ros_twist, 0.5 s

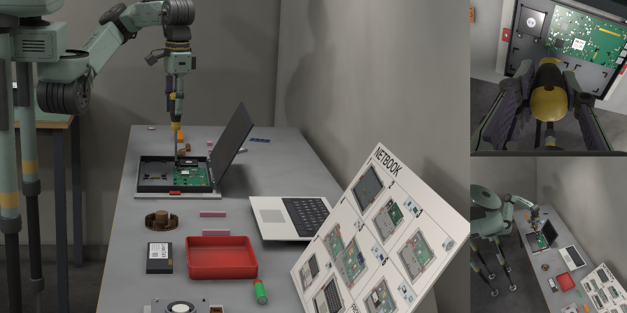R 519 -11 189, 0 0 -100, 28 -96 0, 31. Base. Camera 486 -1881 592, 10 96 -28, 99 -9 4

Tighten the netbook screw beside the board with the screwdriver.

twist: {linear: {x: 0.001, y: 0.000, z: -0.012}, angular: {x: 0.00, y: 0.00, z: 0.58}}
gripper: {position: 0.021}
cmd_vel: {linear: {x: 0.000, y: 0.000}, angular: {z: 0.000}}
